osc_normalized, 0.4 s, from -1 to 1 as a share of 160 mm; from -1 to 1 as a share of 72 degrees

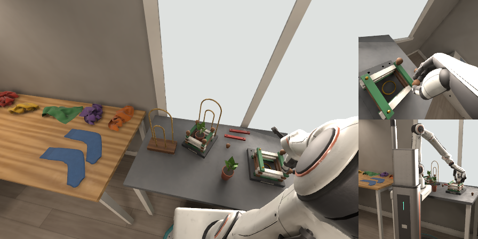R 360 -354 143, 0 0 -100, 19 -98 0, 20, tips 22 47 177, 34 86 178, 9 90 179, -14 57 94, -30 55 85. Base. Camera 22 159 792, 71 3 -70, 4 -100 0

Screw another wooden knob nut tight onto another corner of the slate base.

[0.014, -0.015, 0.001, -0.002, 0.002, -0.441, 0.99, 0.011, 0.127, -0.044, -0.008, -0.072, -0.025, -0.006, -0.070, -0.030, 0.000, -0.001, -0.033, 0.004, 0.000, -0.022, 0.000, 0.000, 0.000]
